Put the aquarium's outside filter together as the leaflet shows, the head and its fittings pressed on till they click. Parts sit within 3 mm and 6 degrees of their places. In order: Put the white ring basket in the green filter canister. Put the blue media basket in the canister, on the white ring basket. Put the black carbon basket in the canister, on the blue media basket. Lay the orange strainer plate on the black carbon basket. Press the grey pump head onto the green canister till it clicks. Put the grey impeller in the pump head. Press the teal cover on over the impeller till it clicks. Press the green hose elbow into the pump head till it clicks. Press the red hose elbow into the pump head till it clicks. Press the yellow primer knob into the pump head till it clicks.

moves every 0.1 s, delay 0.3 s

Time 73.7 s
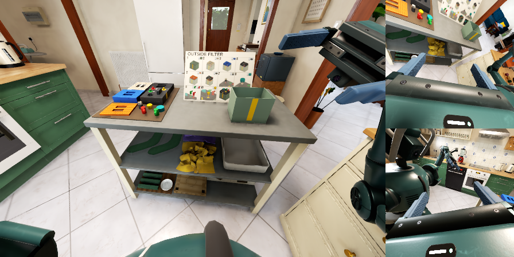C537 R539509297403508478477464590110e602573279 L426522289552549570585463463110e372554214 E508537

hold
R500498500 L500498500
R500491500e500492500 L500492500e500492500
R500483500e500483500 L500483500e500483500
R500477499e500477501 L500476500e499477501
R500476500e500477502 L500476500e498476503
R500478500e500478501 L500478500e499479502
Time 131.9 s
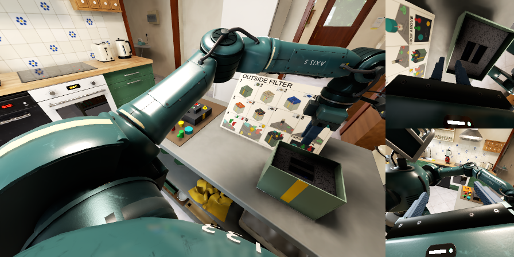C539 R574509256411507545539464585110e611572203 L588571325500600500444500417027e513514328 E548539

L492495505
L482491511
L470493518
L460498524
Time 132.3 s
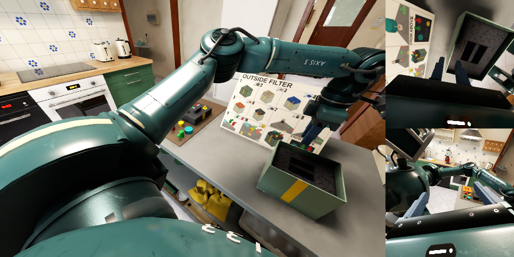C539 R574509256411507545540464585110e611572203 L587571326500600500444500417027e512513329 E548539

L455502528
L454504528
L454506528
L454507528e455502515
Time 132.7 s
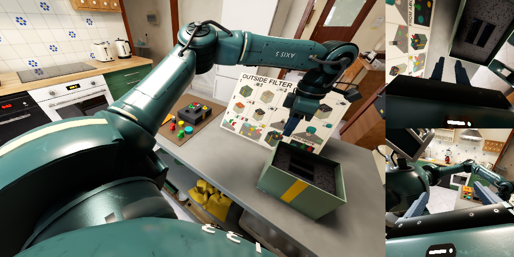C539 R574509256411507545540464585110e611572203 L574569334500600500444501417027e501511336 E548539

L454507528e456503512
L455508527e456507510
L455509527e456511508
L455509528e457511505
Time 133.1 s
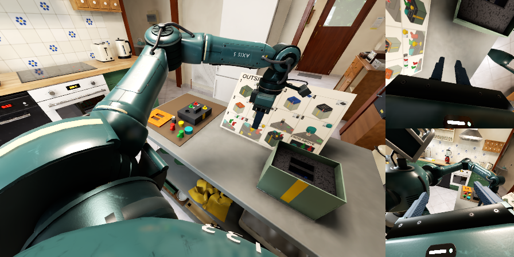C539 R574509256411507545540464585110e611572202 L551572347501600500444501417027e476513345 E548539

L455509528e458511502
L455509528
L455510527
L455510527
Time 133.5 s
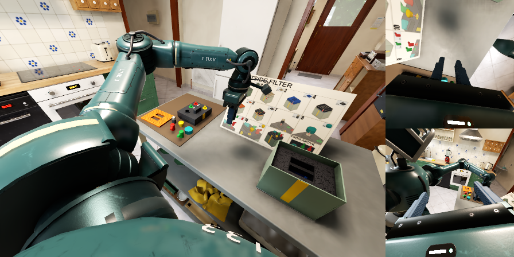C539 R574509256411507545540464585110e611572202 L534576357500600500444500417027e462516347 E548539

L455511528
L456511528
L455511528
L455511528e473513491
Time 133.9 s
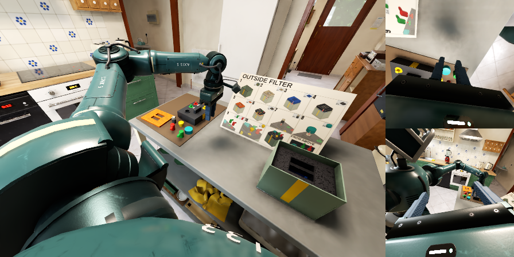C539 R574509256411508545540464585110e611572203 L512581370500600500444500417027e441525346 E548539

L456512527e475512490
L456512527
L455513528
L456513528
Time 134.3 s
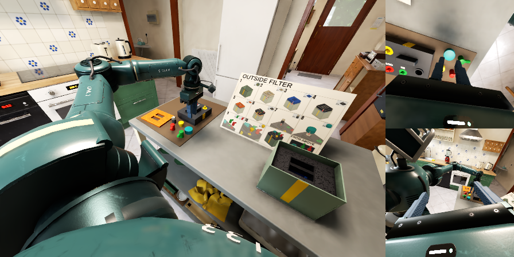C539 R574509256411508545539464585110e611572202 L493586382500600500444500417027e429531342 E548539

L456513527
L456513527
L456515527
L457517527
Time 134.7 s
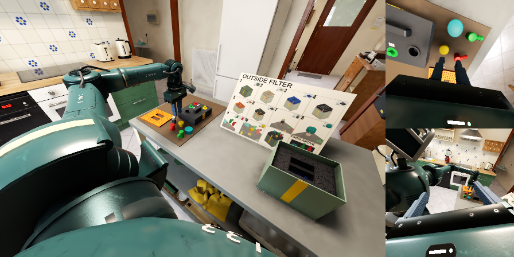C539 R574509256411508545540464585110e611572202 L473591394500600499444500417027e422536339 E548539

L458518527
L461519525
L471519518
L482517511
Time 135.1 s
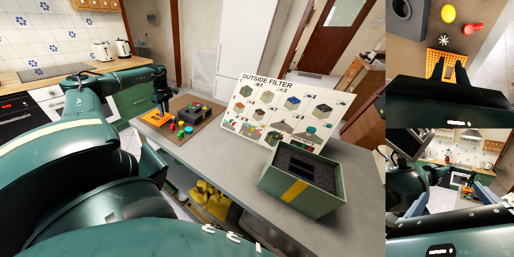C539 R574509256411508545540464585110e611572202 L454599405500600499444499417027e421538338 E548539

L492510506
hold
hold
hold
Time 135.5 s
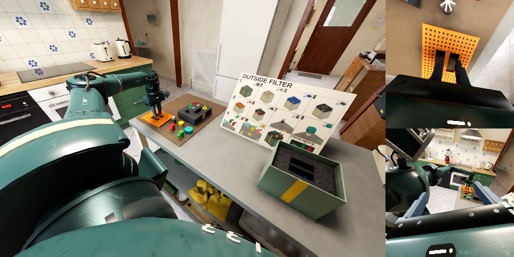C539 R574509256411508545539464585110e611572202 L445605410500600499444499417027e423539340 E548539

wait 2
L499502501
L498503503
L498503505
L498503505
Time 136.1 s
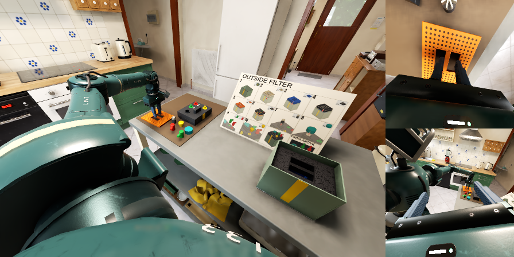C539 R574509256411508545539464585110e611572202 L445605410500600500444500417027e423539340 E548539

L498504504
L499505503
L499505502
L499505502
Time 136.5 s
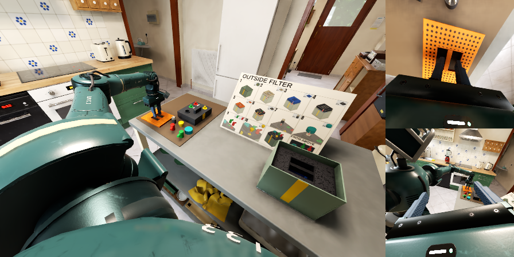C539 R574509256411508545539464585110e611572202 L444607412500600500444500417027e426539341 E548539

L499506501
L500506501
L500506500
L500506500
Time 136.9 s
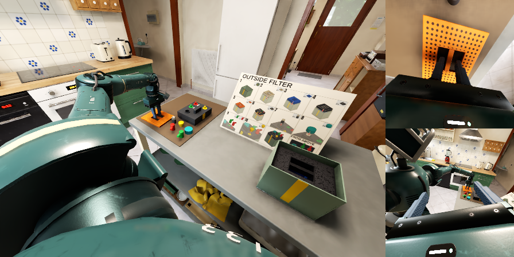C539 R574509256411508545539464585110e611572203 L444609413500600500444500417027e427539342 E548539

L500504500
hold
hold
L500500500500499500473
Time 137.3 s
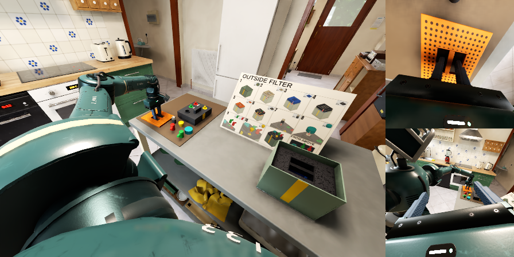C539 R574509256411508545539464585110e611572203 L444611413500600500444500417027e427539342 E548539

hold
hold
hold
hold
